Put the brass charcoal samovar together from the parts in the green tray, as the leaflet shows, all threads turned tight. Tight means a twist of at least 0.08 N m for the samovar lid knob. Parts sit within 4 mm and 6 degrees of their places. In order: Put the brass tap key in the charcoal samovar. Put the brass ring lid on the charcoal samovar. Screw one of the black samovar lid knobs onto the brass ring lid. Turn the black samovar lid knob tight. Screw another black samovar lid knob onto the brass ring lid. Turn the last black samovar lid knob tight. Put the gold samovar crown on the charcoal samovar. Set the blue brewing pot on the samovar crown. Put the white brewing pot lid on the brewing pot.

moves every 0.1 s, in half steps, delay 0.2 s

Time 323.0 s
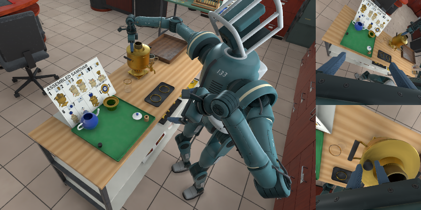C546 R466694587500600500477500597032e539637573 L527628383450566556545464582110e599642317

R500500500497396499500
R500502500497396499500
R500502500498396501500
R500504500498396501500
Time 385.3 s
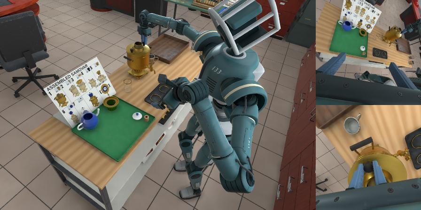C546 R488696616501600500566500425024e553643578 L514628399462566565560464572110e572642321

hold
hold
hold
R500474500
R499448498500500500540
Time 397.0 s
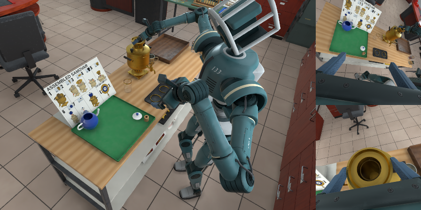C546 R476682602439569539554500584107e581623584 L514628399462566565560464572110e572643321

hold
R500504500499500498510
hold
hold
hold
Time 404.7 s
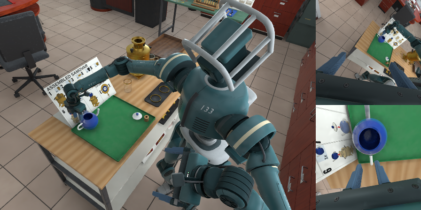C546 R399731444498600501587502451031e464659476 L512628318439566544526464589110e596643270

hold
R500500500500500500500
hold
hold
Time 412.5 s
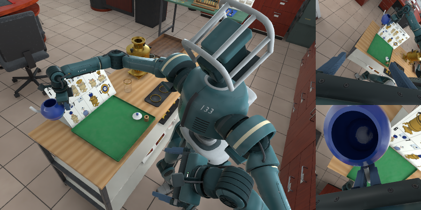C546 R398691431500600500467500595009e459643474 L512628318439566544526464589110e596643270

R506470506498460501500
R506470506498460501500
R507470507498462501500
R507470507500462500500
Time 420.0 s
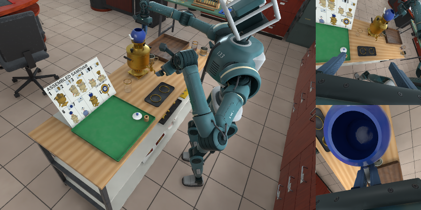C546 R488676614502600499423502564009e558634595 L520628445477566572574464557110e560643357

hold
R499498498
hold
R500502500
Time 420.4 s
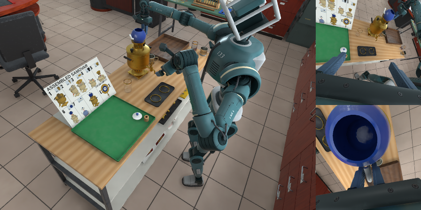C546 R488675614502600499423502564023e558634595 L520628445477566572574464557110e560643357

hold
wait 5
R501502502
hold
R500500500
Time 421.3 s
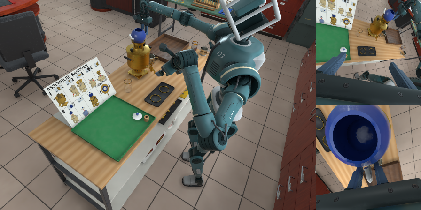C546 R488676614502600499423502564028e558634595 L520628445477566572574464557110e560643356

hold
R500496500
R500474500
R500450500500500500508
R497434495
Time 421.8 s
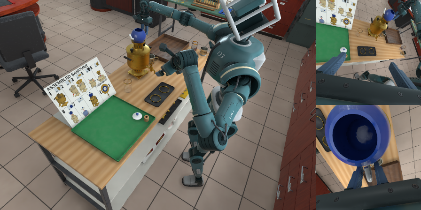C546 R489674615502600499423502564028e558633595 L520628445477566572574464557110e560643356

R494428487498500501500
R481428462496498505500
R468434438493498507500
R461448416491496508500
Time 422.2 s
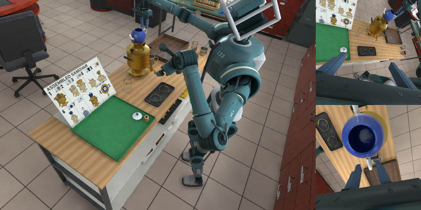C546 R488661612501600498423502564036e556628593 L520628445477566572574464557110e560643357

R462464401489496509500
R465484395488496510500
R468500393486496509500
R472518392486496509500
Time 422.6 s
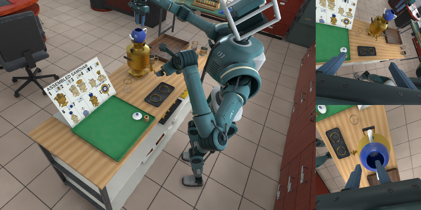C546 R479651594494599491421501561036e552624587 L520628445477566572574464557110e560643357

R476528390486496511500
R481540394486496511500
R486546398485494510500
R489554400485494510500
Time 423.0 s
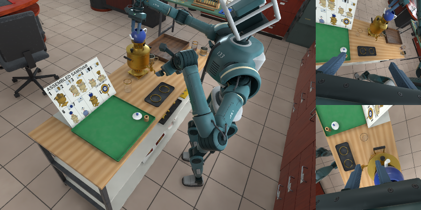C546 R474655571487597482419501559036e549629586 L520628445477566572574464557110e560643357

R492558401485496510500
R495564406485496510500
R498566409483494511500
R501568412483494511500
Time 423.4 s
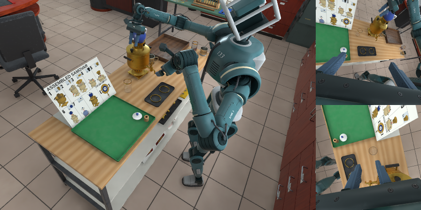C546 R471666550482594471417501556036e549638585 L520628445477566572574464557110e560643357

R504570412483496511500
R506574416485496510500
R508576419485496510500
R512578422485494510500
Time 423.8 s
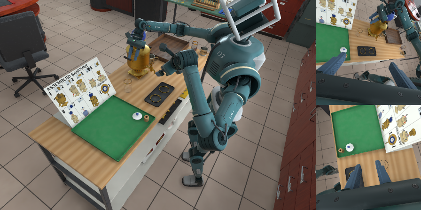C546 R471681531476588460415501553036e550649584 L520628445477566572574464557110e560643357

R514578425485494510500
R515580427485496510500
R518582427485496510500
R522582430484496508500
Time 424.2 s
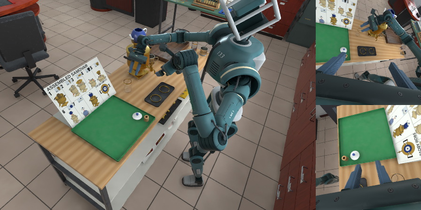C546 R473698514471582450413500550036e552661581 L520628445477566572574464557110e560643357

R524582433485496507500
R525584435486496509500
R527586438486496509500
R529586441485496507500
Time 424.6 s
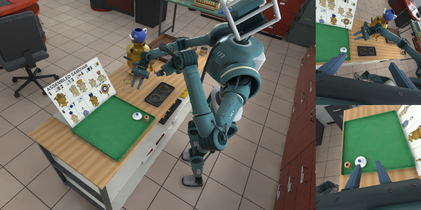C546 R478716499469574441412500547036e555673576 L520628445477566572574464557110e560643357

R530580446487496506500
R526566458492498505500
R520546471493498504500
R510522486
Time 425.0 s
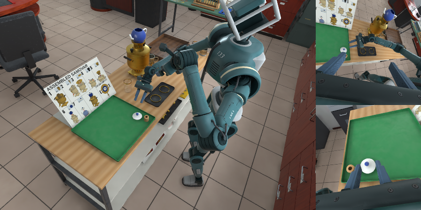C546 R484734487467566433410500544036e560684570 L520628445477566572574464557110e560643357

R502508496
hold
hold
R496516493
R493534485
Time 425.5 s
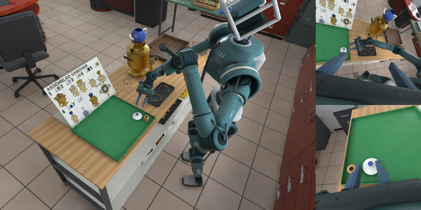C546 R486738484466564431410500544036e562687567 L520628445477566572574464557110e560643357

R490546480
R487544480
R490538480
R492530484
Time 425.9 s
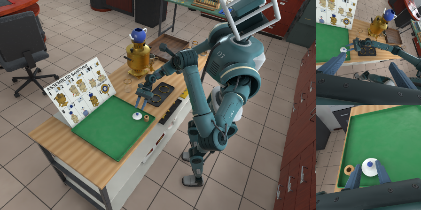C546 R484744482467564431410500544036e561689562 L520628445477566572574464557110e560643357

R491524486
R494518487
R496510490
R499504498
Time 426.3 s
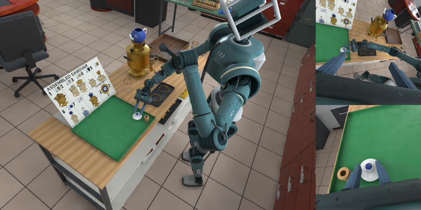C546 R482752478467564431410500544036e560691553 L520628445477566572574464557110e560643357

hold
R500500500500500500471
R500500500
hold
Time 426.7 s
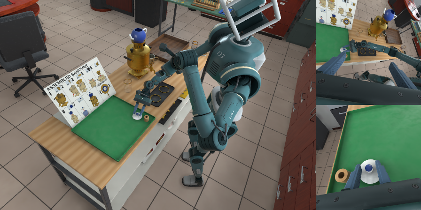C546 R482753477466565431410500544035e560691552 L520628445477566572574464557110e560643357

hold
hold
hold
hold
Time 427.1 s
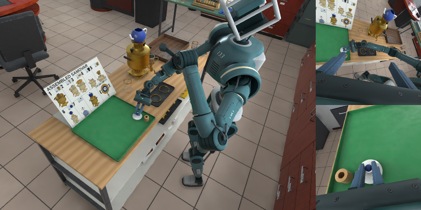C546 R482753477467565431410500544017e560691552 L520628445477566572574464557110e560643357

hold
R500474500
R498444504500502500500
R497416518500504500500
R498404534500506500500
R496400547500510500500
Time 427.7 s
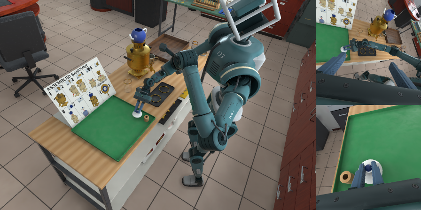C546 R482745478466565432411500545017e559690556 L520628445477566572574464557110e560643357

R495402555499514498500e512474564
R496406561500518500500e517474560
R500408564500522500500
R499410567500526500500
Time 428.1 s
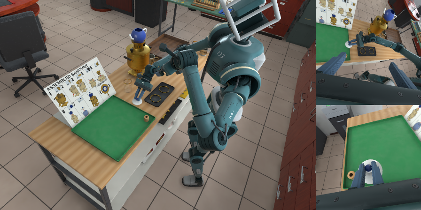C546 R481724488460565435415500552017e560683570 L520628445477566572574464557110e560643357

R500412568499528498500
R502414572500528500500
R505416575500530500500
R505418579500532500500
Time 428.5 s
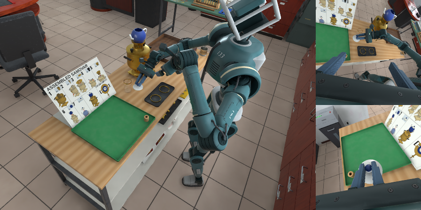C546 R481704503448565444426500568017e564677582 L520628445477566572574464557110e560643356

R506420581500534500500
R508424585500534500500
R511426585500536500500
R511428590500536500500
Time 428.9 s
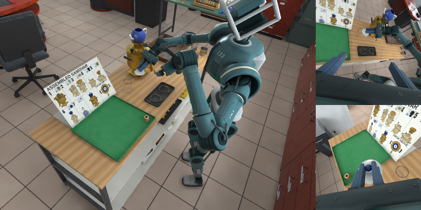C546 R483687520436564458445500583017e570670592 L520628445477566572574464557110e560643356

R512430591500534500500
R513434596500534500500
R513438596500534500500
R512442599500532500500
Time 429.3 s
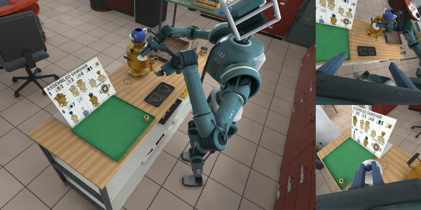C546 R486671539427564475468500595017e576662600 L520628445477566572574464557110e560643356

R512446601500530500500
R511450604500528500500e540454527
R509454608502528499500e542454526
R505460610502524499500e541462519
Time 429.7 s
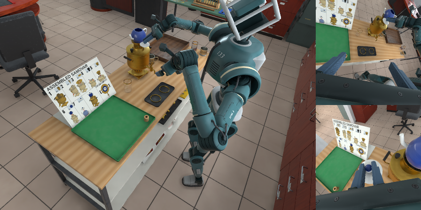C546 R489659560424564492490500600017e584654607 L520628445477566572574464557110e560643356

R500468609500522500500
R491478610500518500500
R483486605500514500500
R479496584500510500500
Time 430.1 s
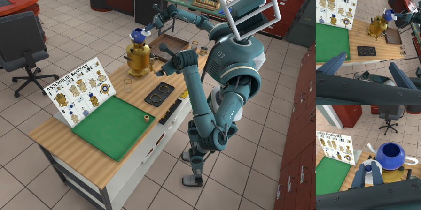C546 R490650586424564507509500600017e594645612 L520628445477566572574464557110e560643356

R481502557
R489502528
R495500508501502502500
R500500500
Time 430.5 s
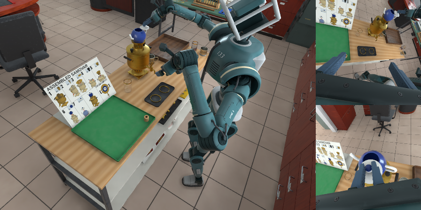C546 R486650599424565510513500599017e594644612 L520628445477566572574464557110e560643356

hold
R496500500
R473502503502500499500
R452504506
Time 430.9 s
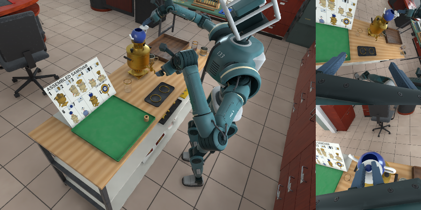C546 R486650600424564511514500599017e594645612 L520628445477566572574464557110e560643356

R449508506
R460510504
R479512504
R494518501
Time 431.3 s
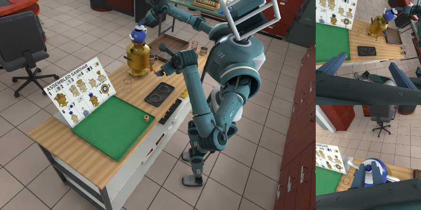C546 R477652601425565511514499599017e586648609 L520628445477566572574464557110e560643356

R500522500
R500520500
hold
hold
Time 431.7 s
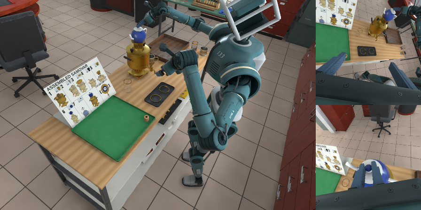C546 R475655601424564511514499599017e584650608 L520628445477566572574464557110e560643356

R500500500
hold
R500500500500500500515
hold
hold
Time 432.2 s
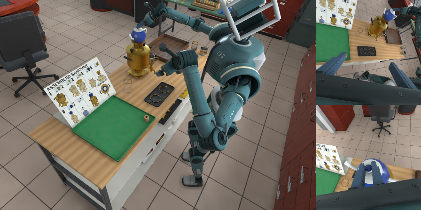C546 R475656602424564512514499599017e585650608 L520628445477566572574464557110e560643356

hold
R502498499
R512484497
R526470496500500500528
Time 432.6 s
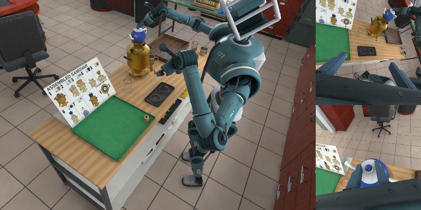C546 R475656601424564512514499599032e585650608 L520628445477566572574464557110e560643356

R542462495
R555460494
R570466491
R584474490
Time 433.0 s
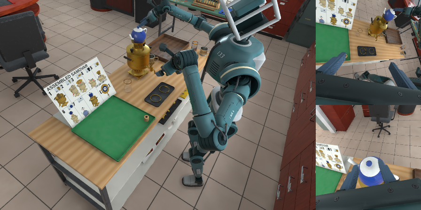C546 R484649600424564512514499599058e591646611 L520628445477566572574464557110e560643356

R585476489
R581478489
R563484491
R543490494
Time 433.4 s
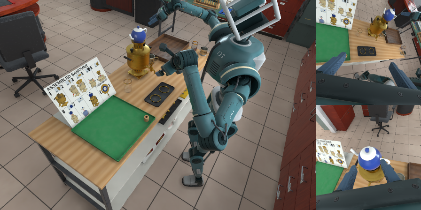C546 R499644598424564512514499599060e605637614 L520628445477566572574464557110e560643356

R521496496
hold
R500500500
hold
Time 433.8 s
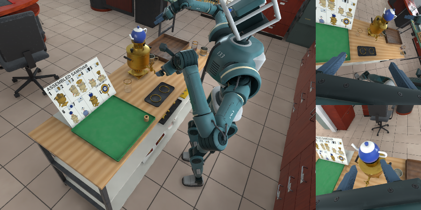C546 R507642596424564512514499599060e617626613 L520628445477566572574464557110e560643356

hold
hold
hold
hold
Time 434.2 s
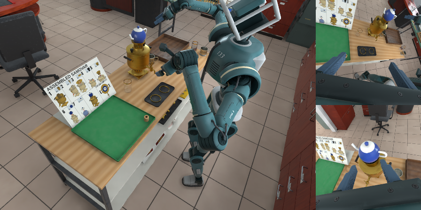C546 R507642596424564512514499599060e617626613 L520628445477566572574464557110e560643356

hold
hold
hold
hold
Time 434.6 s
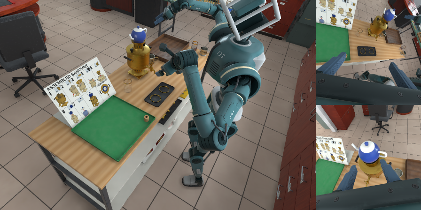C546 R507642597424564512514499599060e617626613 L520628445477566572574464557110e560643356

done
